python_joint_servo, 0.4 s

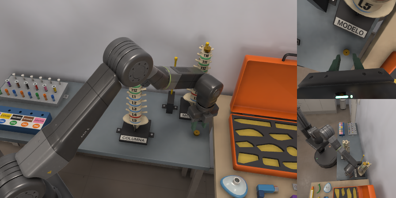R joints 4 63 53 0 63 -73, 718 -107 59, 0 0 -100, 93 -36 0, 38. Torso joints 413. Base. Camera 110 -445 903, 47 50 -72, 75 -66 3
arm.servo_j([0.064, 1.105, 0.933, 0.001, 1.099, -1.267])
arm.gripper.move(0.038)
torso.move(0.413)
base.move(0.000, 0.000, 0.000)

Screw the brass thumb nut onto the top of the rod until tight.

arm.servo_j([0.063, 1.120, 0.937, 0.001, 1.081, -1.267])
